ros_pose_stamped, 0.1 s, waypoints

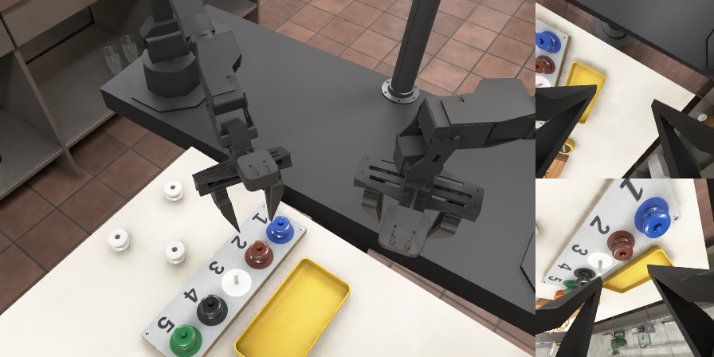R 344 -40 108, 28 41 -87, -84 54 -2, 54. L 285 173 199, -2 4 -100, -17 98 4, 66. Camera 682 208 768, -51 -33 -80, -55 84 0
right_pose: {position: {x: 0.3442, y: -0.0399, z: 0.1078}, orientation: {x: -0.463, y: 0.848, z: 0.117, w: 0.231}}
right_gripper: {position: 0.0540}
left_pose: {position: {x: 0.2846, y: 0.1725, z: 0.1989}, orientation: {x: 0.085, y: -0.996, z: -0.021, w: 0.008}}
left_gripper: {position: 0.0660}

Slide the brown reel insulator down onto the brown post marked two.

right_pose: {position: {x: 0.3374, y: -0.0496, z: 0.1219}, orientation: {x: -0.457, y: 0.853, z: 0.116, w: 0.223}}
left_pose: {position: {x: 0.2847, y: 0.1722, z: 0.1984}, orientation: {x: 0.080, y: -0.997, z: -0.021, w: 0.007}}
